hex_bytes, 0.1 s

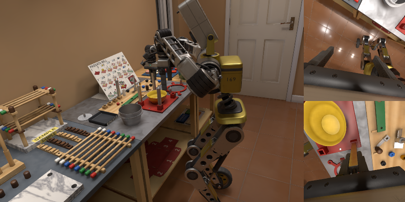R -46 563 1583, 0 100 0, -85 0 52, 18. L 33 383 1000, 0 100 0, 27 0 96, 110. Base. Camera 709, -4 43 90, 100 10 0

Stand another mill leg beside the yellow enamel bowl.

80180185E800800800FFF800800800800800800000800800800
